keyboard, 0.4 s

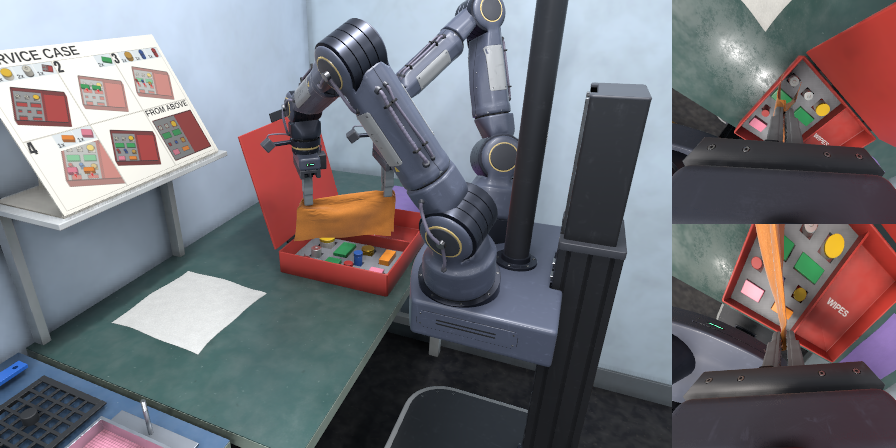R 114 441 1139, -1 100 5, -22 -5 98, 7. L -78 441 1096, -1 100 4, -22 -4 98, 3. Base. Camera 657, -1 42 91, 100 3 0

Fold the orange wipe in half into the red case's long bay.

R> d27 w46 i2 e11 x3 L> d23 w82 i2 e10 x1
